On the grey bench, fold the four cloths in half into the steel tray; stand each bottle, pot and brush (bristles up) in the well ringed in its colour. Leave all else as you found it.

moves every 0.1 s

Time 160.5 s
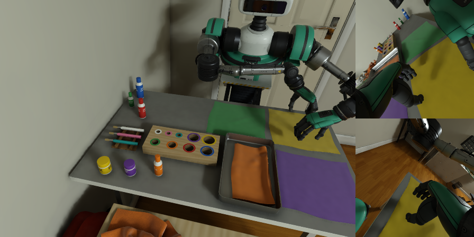C538 R636648456500600500597500477055t515512625i521582626m504582625r488582622l473584609e529604473 L625648415499600500597501476055t515488624i521418625m504418625r488418622l473416609e697622469

R500513502 L499513501
R500510502 L499510501
R500507501 L499507501
R500503500
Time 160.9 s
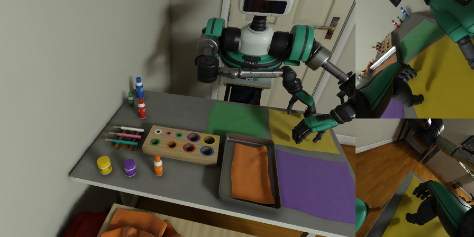C538 R636652457501600500597499477055t515512625i521582626m504582625r488582622l473584609e529606474 L625652415499600500597501476055t515488624i521418625m504418625r488418622l473416609e697623470

L500501500
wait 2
R500501500 L500500500
R500502500 L500502500
R500503500 L500503501
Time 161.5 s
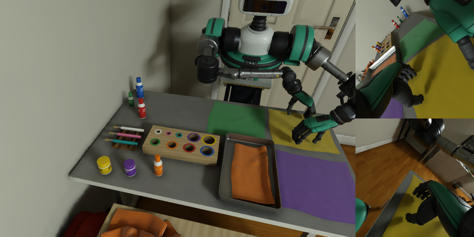C538 R636652457501600500597499477055t515512625i521582626m504582625r488582622l473584609e529606474 L625653415499600500597501476055t515488624i521418625m504418625r488418622l473416609e697624470

R500503501 L500503501
R500503501 L500503500
R500503500 L500503500
R500504500 L500503500
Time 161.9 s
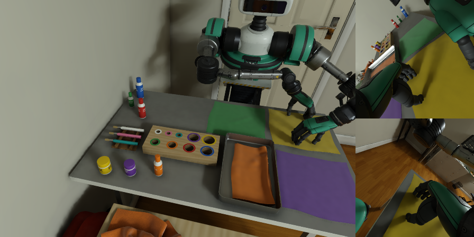C538 R636654457501600500597499477055t515512625i521582626m504582625r488582622l473584609e529607474 L625654415499600500597501476055t515488624i521418625m504418625r488418622l473416609e697624470

R500504500 L500503500
R499504501 L500503500
L500504500
Rm500501500
Rt501500500 Lm500499501
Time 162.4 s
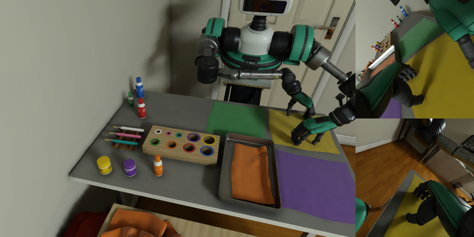C538 R636654457501600500597499477055t514512624i521582625m504582625r488582622l473584609e529607474 L625655415499600500597501476055t515488624i521418625m504419625r488418622l473416609e697624470

R500503500 L500503500
Ri500499500 Li500500501
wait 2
Rt501505500i500495500m500495500r500495500l500496500 Lt500495500i500505500m500505500r500505500l500504500
L500503500
Rm500495500r500495500l500496500 Lt500495500m500505500r500505500l500504500
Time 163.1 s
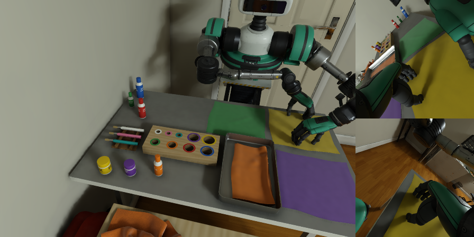C538 R636654457501600500597499477052t514512624i521580626m504578625r488578622l472580609e529607474 L625654415498600500597501476051t515487624i521420626m504422625r488422622l473420609e697624470

Ri500495500m500495500r500495500l500496500 Lt500495500i500505500m500505500r500505500l500504500
Rt501505500i500495500m500495500r500495500l500496500 Lt500495500i500505500m500505500r500505500l500504500
R500504499t501500500i500495500m500495500r500495500l500496500 Li500505500m500505500r500505500l500504500
Ri500495500m500495500r500495500l500496500 Lt500495500i500506500m500506500r500506500l500504500
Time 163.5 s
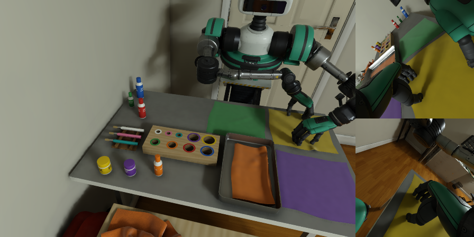C538 R636654457501600500597499477048t514512624i521578626m504572625r488572622l472575609e529607474 L624654415498600500597501476045t515484624i521422626m504425626r488428622l473425609e697624470

Rt501501500i500494500m500495500r500495500l500496500 Lt500495500m500506500r500506500l500504500
R499503500m500495500r500495500l500496500 L502503500t500495500i500507500m500503500r500506500l500504500
Ri500494499m500495500r500495500l500495500 Lt500495500i500508499m500501499r500506500l500504500
Ri500498499m500495500r500495500l500495500 Lt500495500i500508499r500506500l500505500
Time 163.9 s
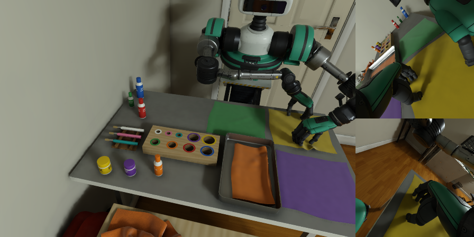C538 R636654457501600500597499477045t514512624i521577626m504566625r488566622l472571609e529607474 L624654415498600500597502476039t515480625i521426626m504425626r488435622l473429609e697624470

Rm500495500r500495500l500495500 Lt500494499i500503499r500506500l500505500
Rm500495500r500494500l500494500 Lt500494500r500506500l500505500
R500504500m500495500r500494500l500494500 Lt501494500r500506500l500505500
Rm500495500r500494500l500494500 Lr500506500l500505500
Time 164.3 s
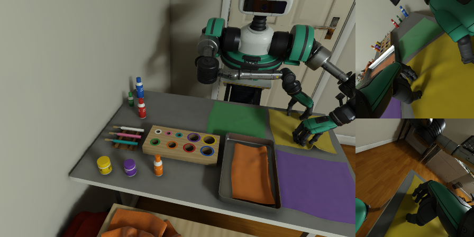C538 R636654457501600500597499477043t514511624i521576625m504563626r488559622l472563609e529607474 L625654415499600500597501477035t515477625i521428625m504426625r488443622l473435609e697624470

R499503500t502519498i500493499m500496498r500505500l500502500 Lt500493499i500501500r500506499l500506500
Rt503534492i500485497m500493496 Lt500495499r500506499l500506500
Rt505545486i500478495m501488495r500505500l500503500 Lt502482495i500508498m500504499r500486500l500491500
R500503499t504536486i499482495m501489497r500498500l500498500 Lt503468489i500515496m500508498
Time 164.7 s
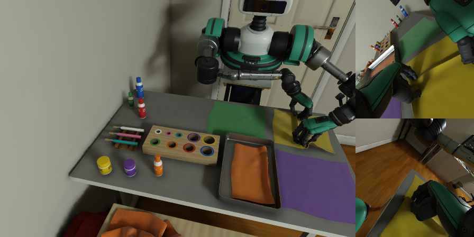C538 R636654457500600500597500477002t516541618i521561622m504555622r488563622l472565609e529607474 L625654415500600500597500476030t515473624i521429625m504427625r487446622l472440610e697624470

Rt502519492i499487496m500490498r500494500l500494500 Lt505460482i499521494m500511497
R500501500t502515493i499487496m500489497r500492500l501492500 Lt504473487i499517495m500509498r500497500l500499500
R500503500t502516493i500486496m500489497r500493500l501493500 Li499514496m500507499r500502500l500503500
Rt502518491i500485495m501488496r500494500l500494500 L501503499t503485492i499516495r500503500l500504500
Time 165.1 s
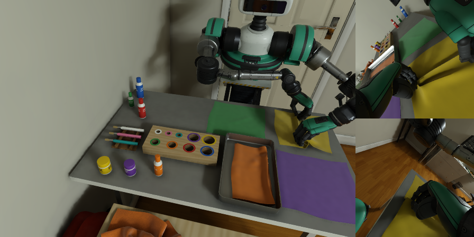C538 R636654457501600500597499477000t517546618i520558623m503550624r487554622l473556610e529608474 L625655415499600500597501476000t516448617i521437624m504435624r488435622l472433610e697624470

Rt503520490i500484494m501488496r500495500l500496500 Lt503484491i499518494m501507498r500504500l500504500
Rt503521489i499483493m502487495r500496499l500496500 Lt503483491m501507498
Rt503522489i499482493r500497499 Li500519494r500503500l500502500
Rm503488495r500497500l500497500 Lt504483490m500507497l500502500
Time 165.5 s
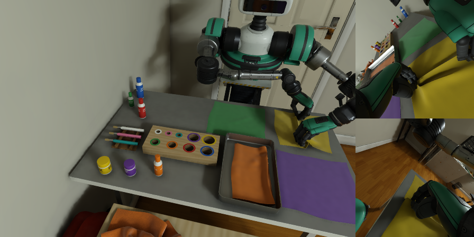C538 R636654457501600500597499477000t517546619i519558624m504549625r487549621l472551610e529608474 L625655415499600500597501476000t516448617i521437624m504436624r488438622l472436610e697624470

R499504501t503523488i500481493m501487494 Lt504482489i500520493m500508497r500502500
R499504501i500480492m501487494r500498500l500498499 Ll500502500
R499504501t503524487 L501503499m500509497
Lt503481489i498520492r500501500
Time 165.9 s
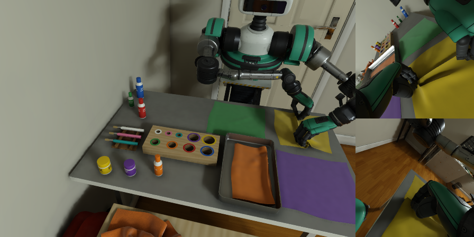C538 R636654457501600500597499477000t517545620i516558625m504548625r487547622l472549609e529607474 L625654415499600500597501476000t516448618i522437625m504437624r488440622l472438610e697624470

Rt503525486i504479491
R499503501
Lm501509497r500501500l500501500
Li501521492
hold
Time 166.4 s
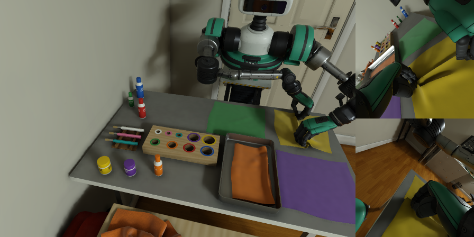C538 R636654457501600500597499477000t517546620i516558625m504548626r487547622l472549609e529607474 L625654415499600500597501476000t516447618i521437625m504436625r488441622l472439610e697624470

Rt503525486 L500503499m501510496
R499504501 Lt503481488i498521492
hold
R499503501i503478491
Li499521492
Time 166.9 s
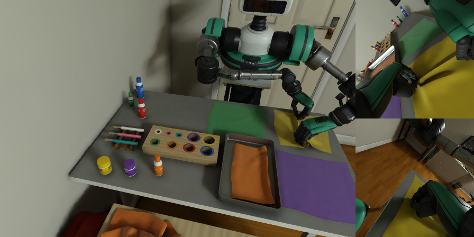C538 R636654457501600500597499477000t518546620i518558625m504548626r487547622l472549609e529607474 L625654415499600500597501476000t516447618i520437625m504436625r488441622l472439610e697624470

Rt502526485 Lt504480488r500501500l500501500
R500500500500500500500t501526485i498478490 L500500500500500500500m501510496
Li500522492
Ri498477490 L500501499
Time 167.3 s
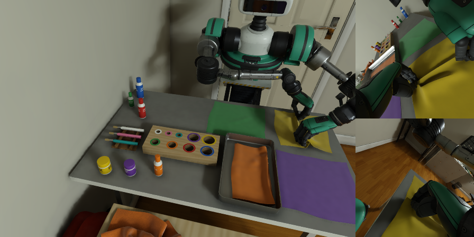C538 R636654456501600499597499477000t517547620i517558626m504547626r487547622l472549609e529607474 L625654415499600500597501476000t516447618i521438625m504436625r488442622l472440610e697624470

Ri502477490
Lt503479487m500511495
Lr500501500
Ri499476489 Ll500501500
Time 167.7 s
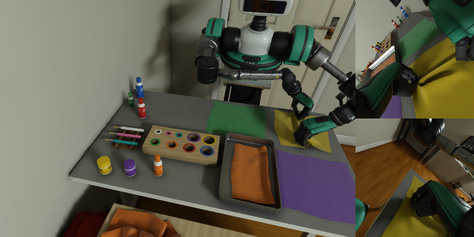C538 R636654456501600499597499477000t519547620i521558626m504547626r487547622l472549609e529607474 L625654415499600500597501476000t517447618i522438626m504436625r488443622l472440610e697624470

hold
Lm501511496
Lt505485491i498518492r500501500l501501500
Lm501506498
Lt500519509i499498501m500497502r500502500l500503500
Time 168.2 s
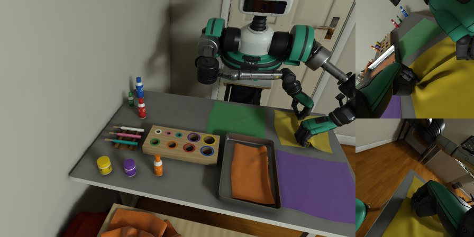C538 R636654456501600500597499477000t518547620i520558626m504546625r487547622l472549609e529607474 L625655415499600500597501476000t515441616i523444624m504442623r488444622l473442610e697624470

Lt500515509i499501501m500501502r500506500l500506500
Li498503501
Lt501510506i499505500m500503501r500506500l500506500
Lt501508504i499507499m500504500r500505500l500504500
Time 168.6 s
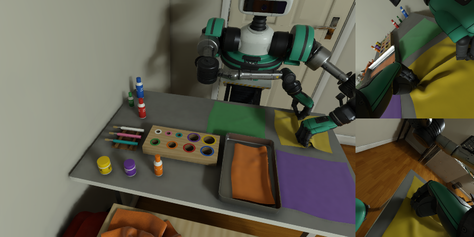C538 R636654457501600500597499477000t518547620i520558626m504546625r487547622l472549609e529607474 L625654415499600500597501476000t514446621i522443627m504444626r487451622l472449610e697624470

Li499508499m500505500
Li499509498m500506499
R500500500t501521488i500479490m501490494 Li499509497m501507499
R500498500t500517491i500481492m501492495 L500499500m501507499
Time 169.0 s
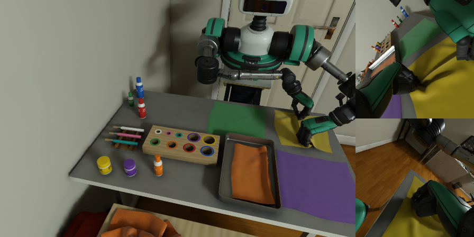C538 R636654457501600500597499477000t518547620i520558626m504547625r487547622l472549609e529607474 L624654415499600500597501476000t514449622i523446627m504448627r487453622l472451610e697624470

R500496500t500514493i500483493 L501497500t503494497i498513495m501505497
R500493500t500513495i500484494m500493496 L501494500t504482490i497519492m501508494
R500490500t499511495 L500490501t504480489i496520492m501508494
R500487500t498511496i499485495 L500487501500500499500t504483491i498519492m501509495
